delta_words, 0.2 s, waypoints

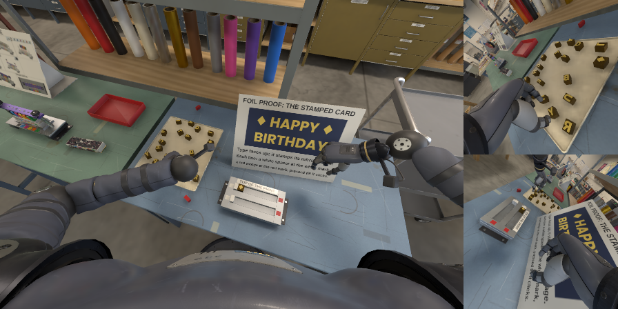R 312 542 272, -5 100 1, -93 -5 37, 21, tips 15 22 125, 15 72 126, 7 43 74, -10 40 66, -21 39 59. L -195 609 307, -4 100 4, 70 5 -72, 21, tips 15 -22 125, 15 -72 125, 6 -44 74, -10 -40 66, -22 -39 59. Base. Camera 676, 0 85 52, 100 0 0

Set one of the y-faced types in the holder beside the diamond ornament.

R right 0 open 1t500500500i500500500m500500500r500500500l500500500 L left 1 down 8 tipaway 0 open 1t500500500i500500500m500500500r500500500l501500500
